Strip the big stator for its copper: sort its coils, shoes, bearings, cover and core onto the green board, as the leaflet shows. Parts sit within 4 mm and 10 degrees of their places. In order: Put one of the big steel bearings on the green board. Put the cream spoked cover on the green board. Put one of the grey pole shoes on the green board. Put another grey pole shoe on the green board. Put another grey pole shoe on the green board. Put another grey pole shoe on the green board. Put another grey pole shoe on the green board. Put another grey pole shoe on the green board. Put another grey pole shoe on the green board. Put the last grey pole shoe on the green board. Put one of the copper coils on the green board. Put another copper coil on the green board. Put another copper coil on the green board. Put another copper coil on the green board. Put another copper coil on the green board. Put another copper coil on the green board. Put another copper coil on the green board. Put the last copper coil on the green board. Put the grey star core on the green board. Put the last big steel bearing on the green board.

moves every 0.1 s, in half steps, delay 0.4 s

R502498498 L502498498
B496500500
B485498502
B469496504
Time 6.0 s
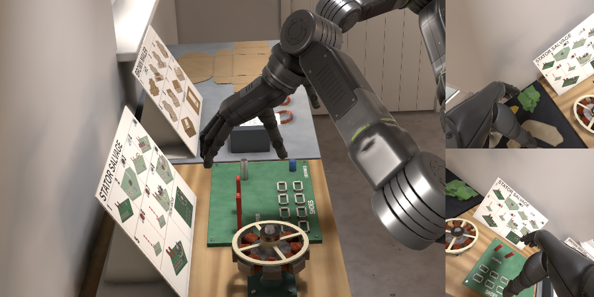C527 R526654602500600500400500502096t515488623i521606624m504606625r487607622l472604602e610610654 L502634508500600500600500498096t515512623i521394624m504394625r487393622l472396602e556619442

B455494505
B445494506
B441493506
B440493507
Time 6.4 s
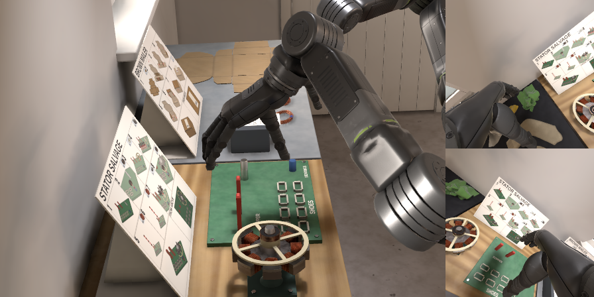C527 R528655601501600500400501501096t515488623i521606624m504606625r487607622l472604602e612610654 L504635508501600500600499499096t515512623i521394624m504394625r487393622l472396602e558619442

B445493506
B454495505
B467496504
B482498502
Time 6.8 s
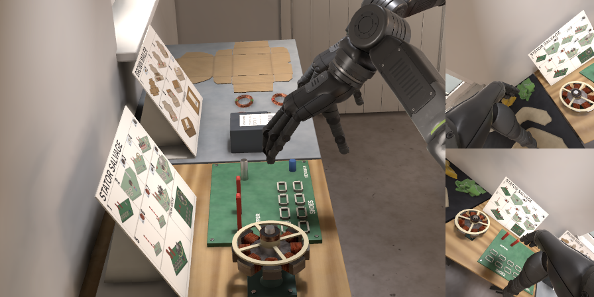C527 R552654602500600500400500500096t515488623i521606624m504606625r487607622l472604602e632610656 L530633508500600500600500500096t515512623i521394624m504394625r487393622l472396602e581618443

hold
hold
hold
hold
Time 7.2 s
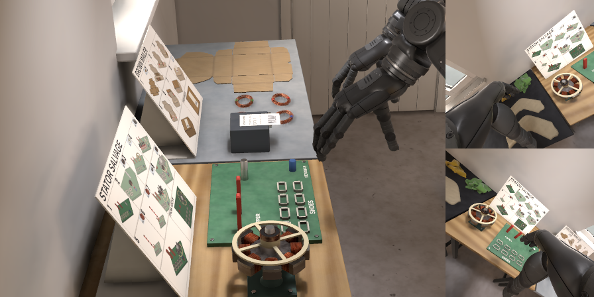C527 R568654603500600500400500498096t515488623i521606624m504606625r487607622l472604602e649610658 L547633509500600500600500502096t515512623i521394624m504394625r487393622l472396602e602619445

hold
hold
hold
hold
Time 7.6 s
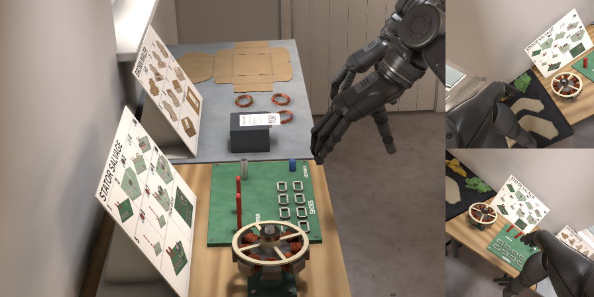C527 R567655603501600500400501498096t515488623i521606624m504606625r487607622l472604602e650610658 L546634509501600500600499502096t515512623i521394624m504394625r487393622l472396602e603619445

hold
hold
hold
R502506498 L502506498e492514501
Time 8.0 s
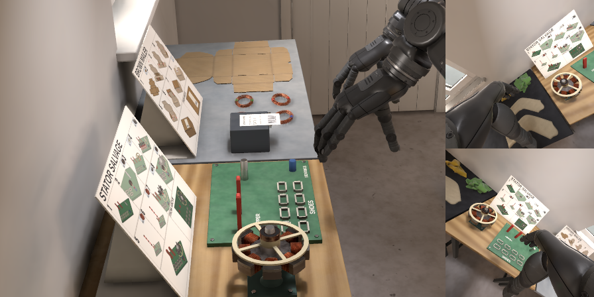C527 R568654603500600500400500498096t515488623i521606624m504606625r487607622l472604602e650610658 L547634509500600500600500502096t515512623i521394624m504394625r487393622l472396602e603619445

R498524498500500498500e498516496 L498524498e478542502
R496542498e496532494 L494546498500500498500e466568503
R496548498e498544496 L496552498e464576503
R502542498e502554500 L500544498e468570503
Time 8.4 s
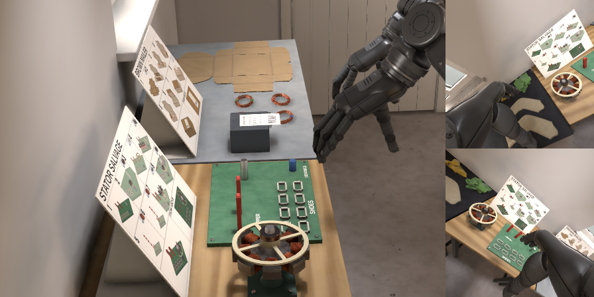C527 R568654603500600500400500498096t515488623i521606624m504606625r487607622l472604602e650610658 L547634509500600500600500502096t515512623i521394624m504394625r487393622l472396602e603619445

R508526499500500502500e506540500 L508522499e476550504
R510504499e510520501 L512502499500500502500e488524503
R508492499e506500498 L512492499e496504502
hold
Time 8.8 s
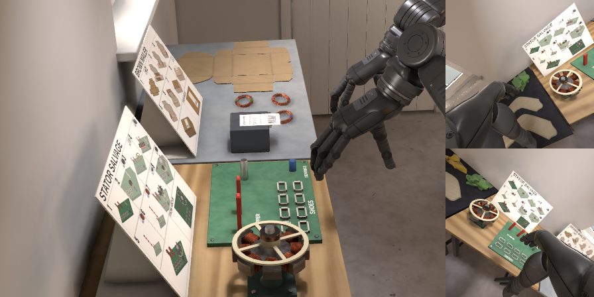C527 R567662603501600500400501498096t515488623i521606624m504606625r487607622l472604602e649615657 L546642509501600500600499502096t515512623i521394624m504394625r487393622l472396602e598630445

hold
hold
hold
hold
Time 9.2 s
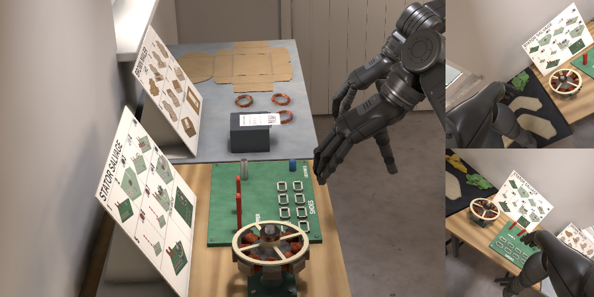C527 R568664603500600499400500498096t515488623i521606624m504606625r487607622l472604602e651620657 L547644509500600500600500502096t515512623i521394624m504394625r487393622l472396602e595636445

Ri501500500r500487501l500497502
Ri502500500m501500500r500460494l502476507
Rm502500500r502439468l506444494
Ri502500500m502500500r503449451l507439465
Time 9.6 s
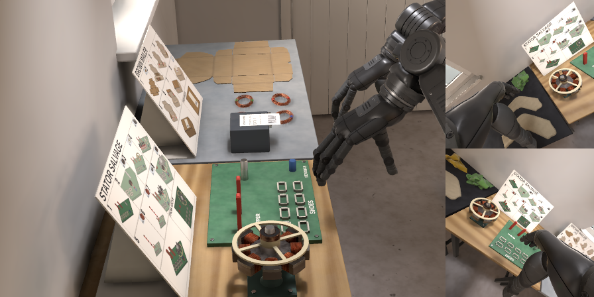C527 R567665603501600500400501498096t515488623i521606624m504606625r487607622l472604602e651620657 L547644509501600500600499502096t515512623i521394624m504394625r487393622l472396602e595636445

Rr502475452l504461454
Rr501495474l502490464
Rl500501488
Rt500501500i500497501m500499500r500500498l501501495
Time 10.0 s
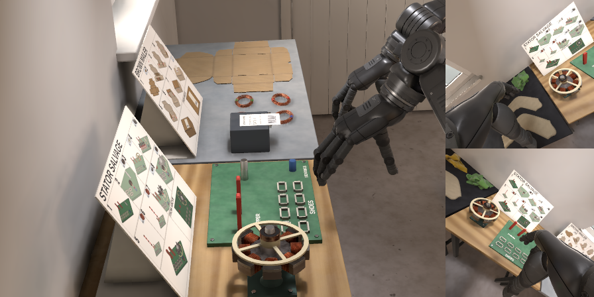C527 R568665603500600500400500498096t515488623i523605624m505606625r487565614l474577609e651620657 L547644509501600499600499502096t515512623i521394624m504394625r487393622l472396602e595636445

Rt500506501i500490501m500493500r500500499 L501498486e507500489
Rt500511501i500486501m500488500 L501498468e522490474
Rt500515501i500488500m500488500 L499496436e544486447
Rt500513500i500490500m500488500 L500496406e552498432
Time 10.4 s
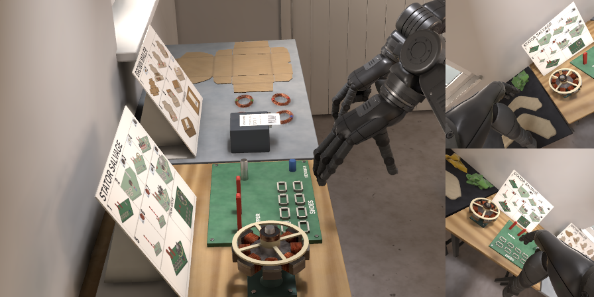C527 R568665603501600500400501498096t515488623i524605624m506606625r490540567l478539562e651620657 L547644509501600500600499502096t515512623i521394624m504394625r487393622l472396602e595636445

Rt500512500i500489500m500488500 L499496386e550516426
Rt500506500i500496500m500488500 L498500379
Rt500506500i500496500m500495500 L498498379
Rt500501500i500499500m501500500 L497498383
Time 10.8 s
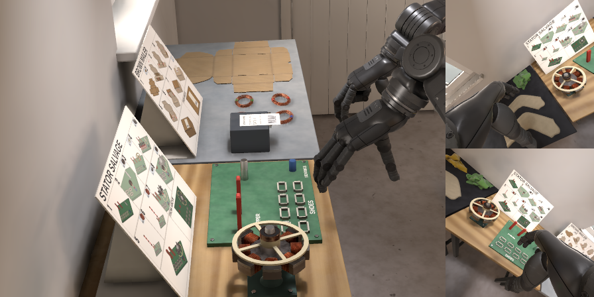C527 R568665603501600500400501498076t515501624i524590626m506594625r490540566l479539560e651620657 L546644501501600499600499502096t515512623i521394624m504394625r487393622l472396602e599634441

Rt500510499i499494499m500497499r500500499l500501498 L498498402
Rt500502500i500498500m500497500r500501500l500500499 L500498428
Rt500508500i500496500m500495500r500500499l500500499 L501498460
Rt500498500i500501500m500500501r500500501l500500501 L501498482
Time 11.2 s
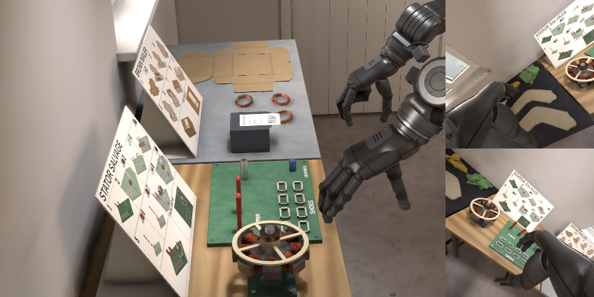C527 R568665603501600500400501498058t515510624i524583626m506582625r490540566l479539560e651620657 L546644479501600500600499502096t515512623i521394624m504394625r487393622l472396602e608639427

Rt500498500i500501500
Rm500501500
hold
hold
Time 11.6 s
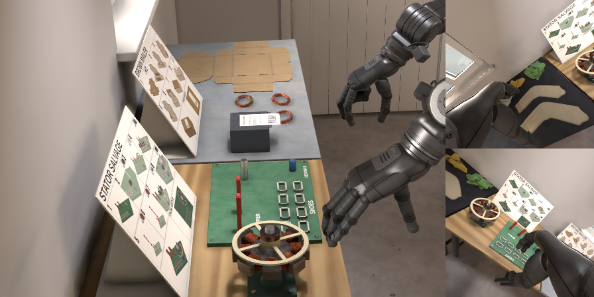C527 R568665603501600500400501498048t515516624i524579625m506579625r490540566l479539559e651620657 L545644466501600500600499502096t515512623i521394624m504394625r487393622l472396602e613643421

hold
R504496500 L504496502
L506494502
hold
R504498500
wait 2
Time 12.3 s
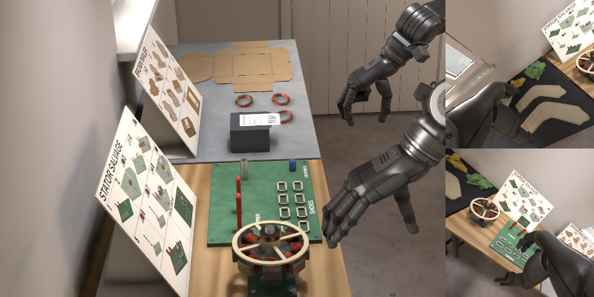C527 R568665603501600500400501498052t515513624i524580625m506580625r490540566l478539560e651620657 L545644466501600500600499502096t515512623i521394624m504394625r487393622l472396602e613643421

hold
R500496504500500502500
R495494510502498506500
R490492519501496510500
R486490527503494514500 L502498500
R479488538503492518500e515528519
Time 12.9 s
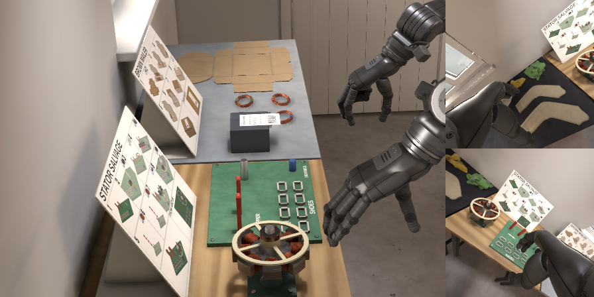C527 R568664603501600500400501498052t515513624i524580625m506580625r490540566l478539560e651620657 L546644466501600500600499502096t515512623i521394624m504394625r487393622l472396602e613642421

R474486546506490523500e518532524
R470484554508488527500e520542528
R467482560510486531500e519552534
R463486565513486535500e517564535
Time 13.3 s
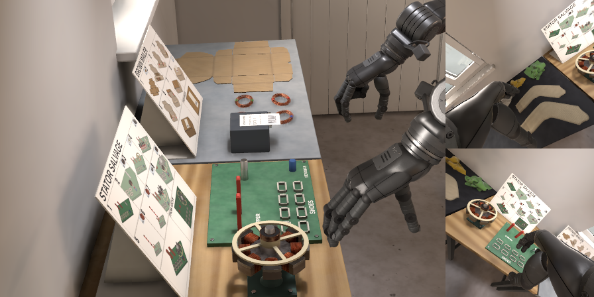C527 R566663606495600501400495496052t515513624i524580625m506580625r490540566l478539560e652623659 L546644466501600500600499502096t515512623i521394624m504394625r487393622l472396602e613642421

R460488569517484537500e513572537
R458492569523482540500e509580537
R455492565527480542500e503588534
R453496554531480545500e496592530
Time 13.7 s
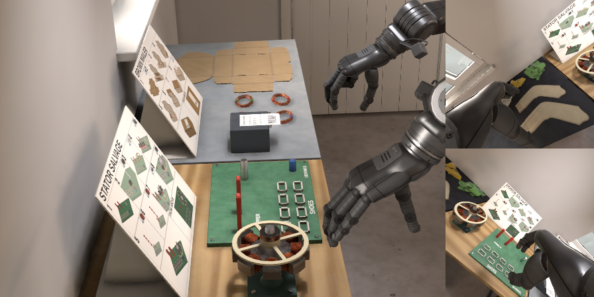C527 R559661616478598504403479488052t515513624i524580625m506580625r490540566l478539560e656630665 L546644466501600500600499502096t515512623i521394624m504394625r487393622l472396602e613643421

R448500544534478547500e484604527
R443502530540476549500e474608522
R441504511544476550500e459614517
R437506491546478550500e443608505
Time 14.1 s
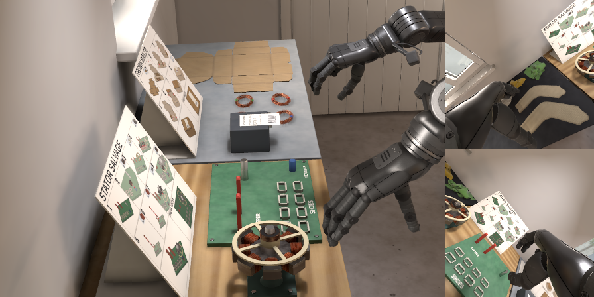C527 R550659629453588512414458473052t515513624i524580625m506580625r490540567l478539560e658645672 L546644466501600500600499502096t515512623i521394624m504394625r487393622l472396602e613643421

R434510471542482546500e430604494
R432516452537484541500e423588486
R431518436531486535500e418572477
R431514414530486530500e410556471
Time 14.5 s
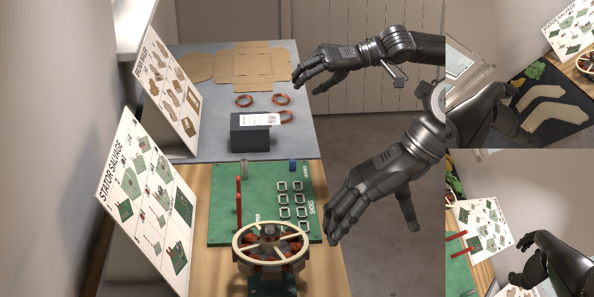C527 R540658636429568521432444451052t515513624i524580625m506580625r490540567l478539560e653665676 L546644466501600500600499502096t515512623i521394624m504394625r487393622l472396602e613643421

R435504388535482533500e399544462
R439484363547478544500e391532453
R447456341565472561500e390516447
R462430322584468581500e390496441
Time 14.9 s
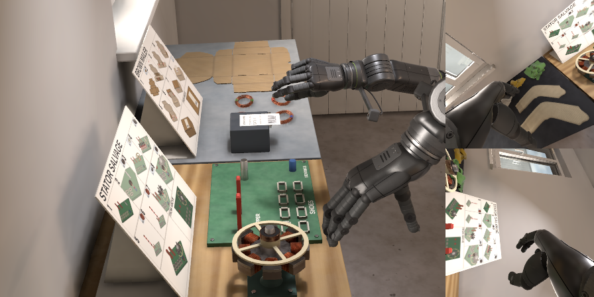C527 R524661629410535525458445428052t515513624i524580625m506580625r490540567l478539560e639683674 L546644466501600500600499502096t515512623i521394624m504394625r487393622l472396602e613643421

R487422310599468596500
R512432300606466605500
R534454296610466609500
R549484295613464611500
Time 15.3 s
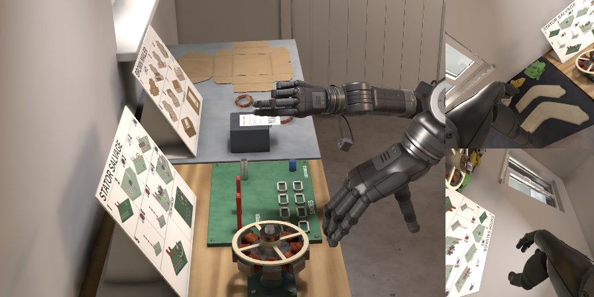C527 R511657604402502518483462409052t515513624i524580625m506580625r490540567l478539560e619689665 L546644466501600500600499502096t515512623i521394624m504394625r487393622l472396602e613643421

R560518306613462613500
R560550326614458609500
R558578354614456605500
R545594389612456599500e458412426
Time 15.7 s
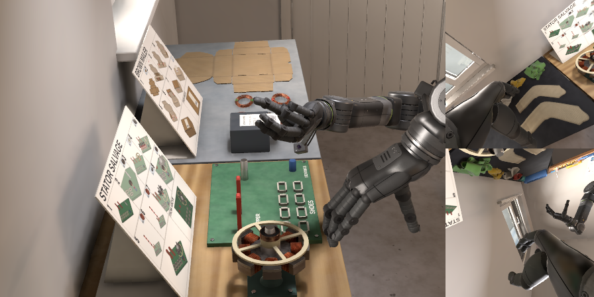C527 R512642565423441476509527404052t515513624i524580625m506580625r490540567l478539560e600684653 L546644466501600500600499502096t515512623i521394624m504394625r487393622l472396602e613643421

R530606426611456593500e468412427
R511604463609458587500e476412426
R492596497608460577500e486416429
R478578528605464569500
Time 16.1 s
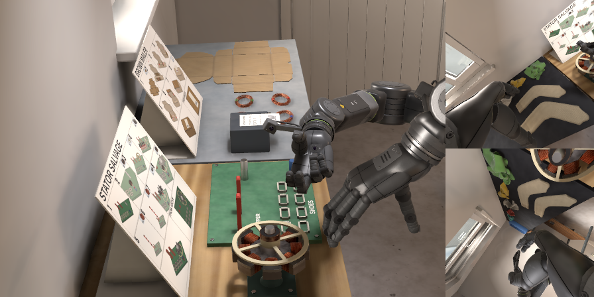C527 R525651528485447416484585449052t515513624i524580625m506580625r490540567l478539560e587671639 L546644466501600500600499502096t515512623i521394624m504394625r487393622l472396602e613643421

R466560549602470558500
R459534565594476552500
R456512575589480543500
R458492579581484537500
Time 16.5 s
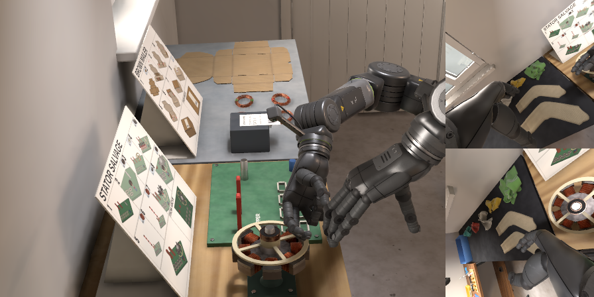C527 R530674518523520405439579502052t515513624i524580625m506580625r490540567l478539560e583655625 L546644466501600500600499502096t515512623i521394624m504394625r487393622l472396602e613642421

R462478575574490530500
R468468570564494525500
R475464560553496520500
R482466549543498515500
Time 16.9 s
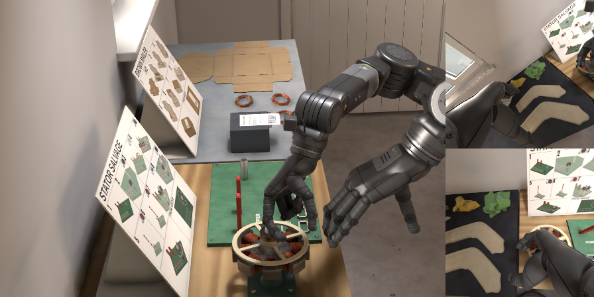C527 R523685528522574436416547526052t515513624i524580625m506580625r490540567l478539560e583641614 L546644466501600500600499502096t515512623i521394624m504394625r487393622l472396602e613643421

R489470537533500513500
R494478526521500508500
R497486514510500505500
hold
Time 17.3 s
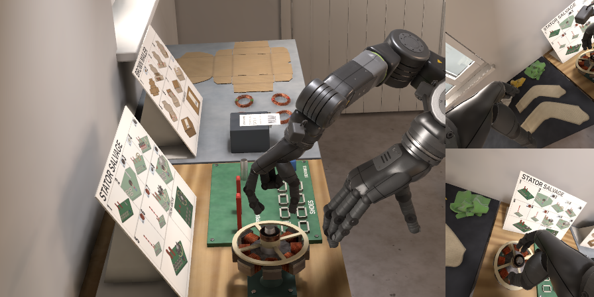C527 R514681545506598483407512535052t515513624i524580625m506580625r490540567l478539560e586632607 L546644466501600500600499502096t515512623i521394624m504394625r487393622l472396602e613643421

hold
R504500502500500500500
hold
hold
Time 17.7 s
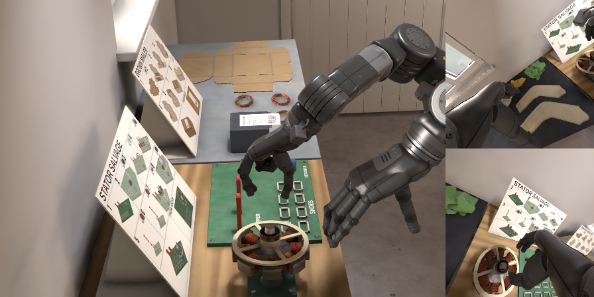C527 R512676551500600500407500536052t515513624i524580625m506580625r490540567l478539560e587629604 L546644466501600500600499502096t515512623i521394624m504394625r487393622l472396602e613643421

R504504502
R504514502
R504536502
R504556502
R504572502
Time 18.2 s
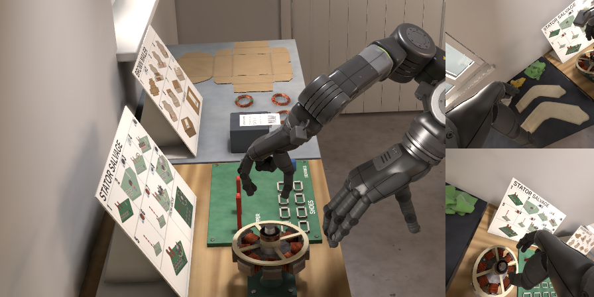C527 R512677551500600500407500536052t515513624i524580625m506580625r490540567l478539560e587629604 L546644466501600500600499502096t515512623i521394624m504394625r487393622l472396602e613643421

R504578502
R504572502
R504562502t500503500i500498500m500498500
R502544502t500508500i500492500m500492500
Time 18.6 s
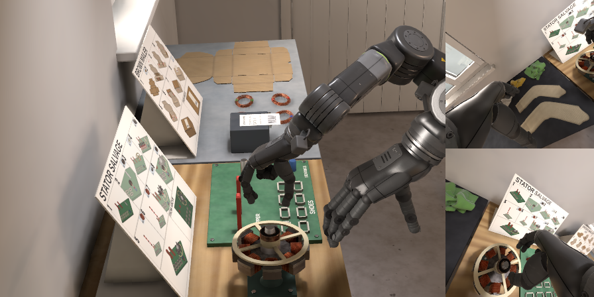C527 R512683552500600500407500536052t515513624i524580625m506580625r490540567l478539560e586631605 L546644466501600500600499502096t515512623i521394624m504394625r487393622l472396602e613643421

R502526502t500512500i500488500m500488500
R502508502t500503500i500499500m500499500r500500499l500500499
Rt500506499i500498499m500498499r500500498l501500498
Rt501510498i499497499m500497498r500500497l501500497
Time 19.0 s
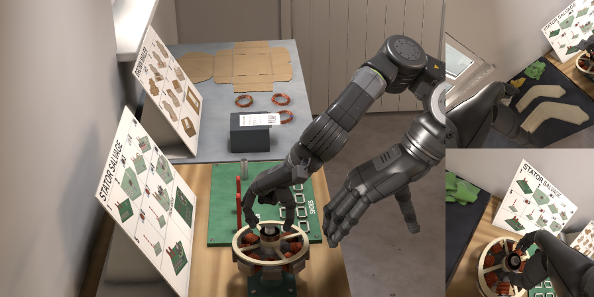C527 R513697552500600500407500536052t515514624i524580625m506580625r490540567l478539560e584636606 L546644466501600500600499502096t515512623i521394624m504394625r487393622l472396602e613643421

Rt501512498i499495499m500495498r500500497
Rt501512498i499494499m500494499r500500497l501500497
Rm500494499r500500497
Ri500493499r500500497l501500498
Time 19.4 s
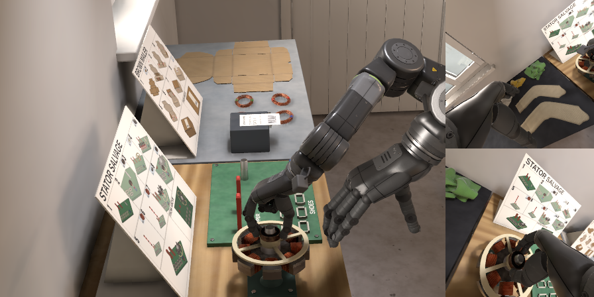C527 R513700552500600500407500536039t515521624i524574625m506574625r490540566l478539559e583638606 L546644466501600500600499502096t515512623i521394624m504394625r487393622l472396602e613643421

Rr500500497l500500498
Rl500500498
Rr500501497l500500498
hold
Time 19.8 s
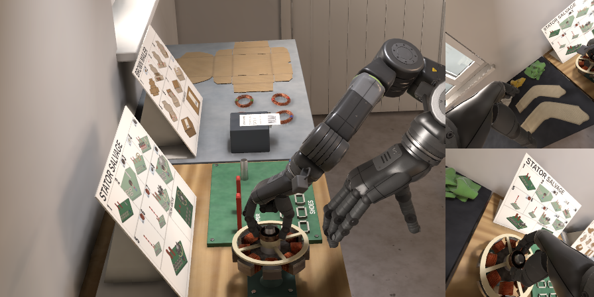C527 R512701552500600500407500536036t515523624i523573625m506573625r490540562l479539556e583638606 L546644466501600500600499502096t515512623i521394624m504394625r487393622l472396602e613643421

Ri499494499l500501498
hold
R502494504r499501499
R502486504
R504472504r500501499l500501499
R504458502
R504454502
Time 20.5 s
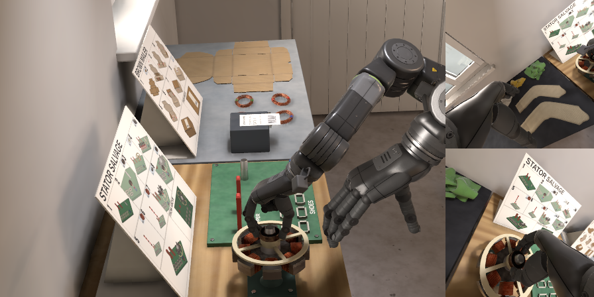C527 R512701552500600500407500536035t515523624i524573625m506573625r490541557l479540552e583638606 L546644466501600500600499502096t515512623i521394624m504394625r487393622l472396602e613643421

R502464504r500502499l500501500
R503474514500502500500
R503478534500504500500
R507482563500506500500
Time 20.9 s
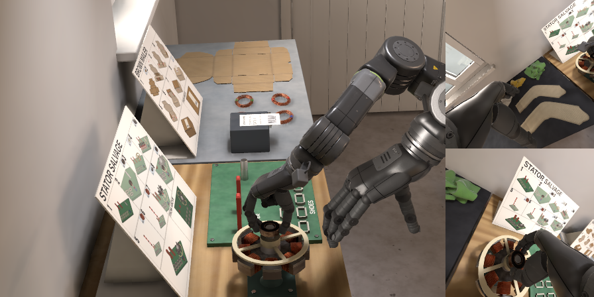C527 R513696552500600500407500536035t515523624i524573625m506573625r490542556l478541551e584636607 L546644466501600500600499502096t515512623i521394624m504394625r487393622l472396602e613643421

R511494589500510500500
R517508608500512500500
R521516614500512500500
R523522614500512500500
